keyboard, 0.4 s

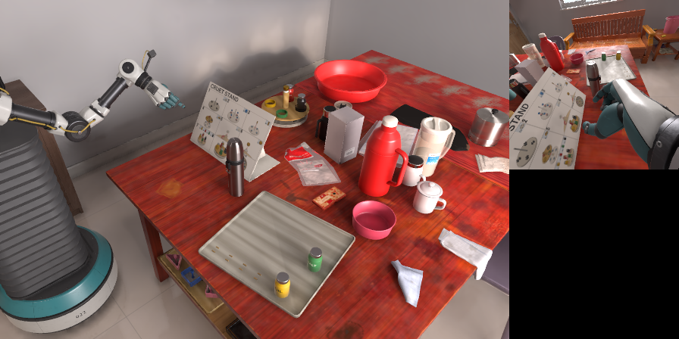R -302 804 1388, 59 73 34, 50 0 -87, 30, tips 15 16 124, 15 78 125, 7 44 74, -10 40 66, -21 39 59. Base. Camera 1124, 0 64 77, 100 0 0

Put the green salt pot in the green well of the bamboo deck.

> w1 B -2 -58 0.0
